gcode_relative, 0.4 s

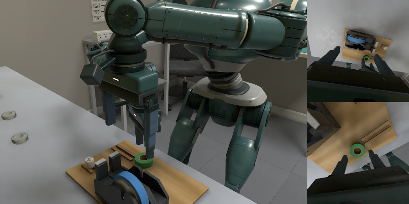R 449 -24 63, 0 1 -100, -48 -88 -1, 63. L 597 60 221, 0 -1 -100, -11 -99 1, 103. Base. Camera 902 349 466, -73 -55 -41, -60 80 0

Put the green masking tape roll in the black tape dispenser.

T1 G91 G1 X1.4 Y-0.2 Z-27.6
T2 G91 G1 X-11.5 Y-6.9 Z1.9 A0.3 B0.1 C0.0 S102.9
